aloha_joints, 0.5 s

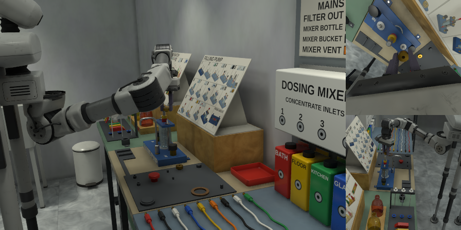R joints 36 105 -71 102 -71 105 -167, 687 134 208, 0 0 -100, 84 -54 0, 26. Torso joints 549. Base. Camera 315 -1135 485, 29 93 -23, 95 -31 -5
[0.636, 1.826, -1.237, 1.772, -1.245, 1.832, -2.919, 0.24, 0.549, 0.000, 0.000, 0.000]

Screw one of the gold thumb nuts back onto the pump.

[0.649, 1.776, -1.289, 1.827, -1.296, 1.783, -2.892, 0.00, 0.549, 0.000, 0.000, 0.000]
